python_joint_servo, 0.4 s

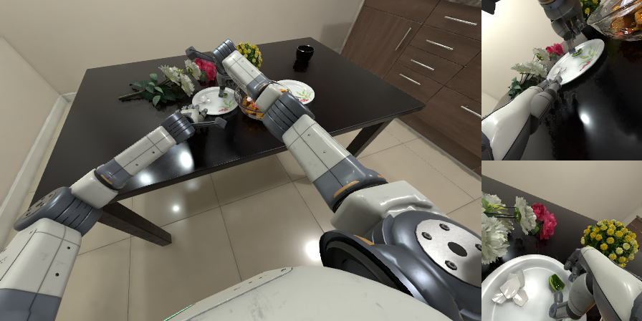R joints 79 8 -48 32 25 -63 51, 711 -166 780, 17 11 -98, 88 -47 10, 27, tips 16 18 107, 16 76 107, 6 44 74, -10 40 66, -21 39 60. L joints 64 17 -72 88 20 -69 61, 573 -24 722, 26 -5 -96, -95 16 -27, 30, tips 55 -104 74, 26 -143 97, 4 -154 102, -17 -145 97, -40 -122 85. Torso joints 363. Camera 108 -25 1145, 55 -20 -81, -34 -94 0
right.servo_j([1.379, 0.138, -0.839, 0.553, 0.436, -1.102, 0.888])
right.gripper.move(0.027)
right.move_thumb(0.016, 0.018, 0.107)
right.move_index(0.016, 0.076, 0.107)
right.move_middle(0.006, 0.044, 0.074)
right.move_ring(-0.010, 0.040, 0.066)
right.move_little(-0.021, 0.039, 0.060)
left.servo_j([1.115, 0.290, -1.251, 1.529, 0.349, -1.202, 1.061])
left.gripper.move(0.030)
left.move_thumb(0.055, -0.104, 0.074)
left.move_index(0.026, -0.143, 0.097)
left.move_middle(0.004, -0.154, 0.102)
left.move_ring(-0.017, -0.145, 0.097)
left.move_little(-0.040, -0.122, 0.085)
torso.move(0.363)

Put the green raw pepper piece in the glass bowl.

right.servo_j([1.352, 0.118, -0.841, 0.489, 0.421, -1.027, 0.889])
right.move_thumb(0.016, 0.017, 0.107)
right.move_index(0.016, 0.077, 0.107)
right.move_ring(-0.010, 0.040, 0.065)
left.servo_j([1.116, 0.288, -1.251, 1.521, 0.359, -1.204, 1.056])
left.gripper.move(0.028)
left.move_thumb(0.056, -0.104, 0.075)
left.move_index(0.026, -0.140, 0.100)
left.move_middle(0.004, -0.154, 0.101)
left.move_ring(-0.017, -0.145, 0.098)
